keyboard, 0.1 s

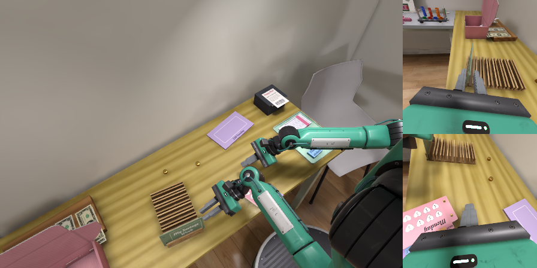R 121 909 528, -76 64 -14, -40 -29 87, 0. L -43 870 309, -79 45 -40, -40 11 91, 18. Base. Camera 983, -5 80 60, 100 6 0

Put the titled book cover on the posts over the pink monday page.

L> a4 f5 s2
